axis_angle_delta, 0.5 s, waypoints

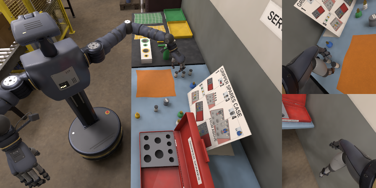R 514 -250 239, 0 0 -100, 100 0 0, 96, tips 15 -12 123, 21 106 124, 4 106 125, -13 107 122, -28 104 102. L 344 692 85, 0 0 -100, -98 -21 0, 36, tips 15 -21 125, 24 -73 125, 6 -72 125, -10 -40 66, -21 -39 59. Base. Camera 897 -18 880, -52 35 -78, 60 80 -4

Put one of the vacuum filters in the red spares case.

right position: 0.0 0.0 0.0
left position: 0.0 0.4 -3.7; gripper: 3.4; thumb: 0.0 -0.1 0.0; index: 0.0 0.2 0.0; middle: 0.0 0.1 0.0; ring: 0.0 0.0 0.0; little: 0.0 0.0 0.0
base: 0.0 0.0 0.0
